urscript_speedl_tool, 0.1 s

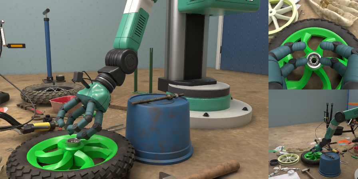R -165 223 593, -51 68 -52, -72 0 70, 24, tips 18 -20 131, 18 20 130, -18 21 131, -18 -20 130. Camera 330, 0 18 98, 100 0 0

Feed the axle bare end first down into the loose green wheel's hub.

speedl(in_tool([0.026, 0.000, -0.025, 0.00, 0.00, 0.00]), a=5)
rq_move(206)
set_thumb([0.000, 0.000, 0.000])
set_index([0.000, 0.000, 0.000])
set_middle([0.000, 0.000, 0.000])
set_ring([0.000, 0.000, 0.000])
